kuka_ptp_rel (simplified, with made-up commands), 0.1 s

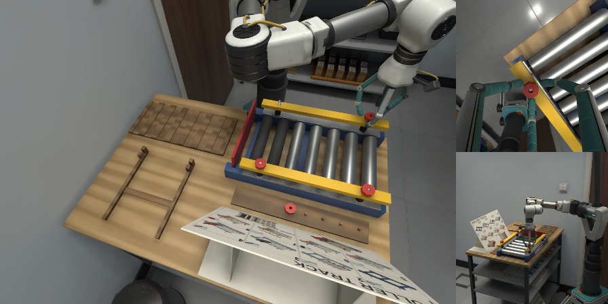R joints 101 51 -86 118 96 -96 -168, 549 -198 115, -1 -1 -100, -56 -83 1, 40, tips 0 -26 199, 23 13 199, -23 13 200. Torso joints 262. Base. Camera 669 -819 683, -47 33 -82, 66 75 -7

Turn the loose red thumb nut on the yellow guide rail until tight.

GRIP(36.6)
SET_thumb({thumb_x 0.0, thumb_y 2.1, thumb_z 0.0})
SET_index({index_x -1.5, index_y -0.6, index_z 0.1})
SET_middle({middle_x 1.7, middle_y -1.7, middle_z 0.1})
